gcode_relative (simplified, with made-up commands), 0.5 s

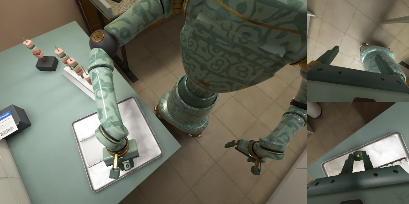R 643 -91 810, 28 33 -90, 76 -65 0, 27. L 305 323 673, 0 0 -100, 0 -100 0, 110. Base. Camera 606 -28 1413, -37 -19 -91, -54 84 5

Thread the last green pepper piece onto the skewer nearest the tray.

T1 G91 G1 X-58.4 Y-79.1 Z55.9 A0.3 B-0.1 C-14.9 S22.5
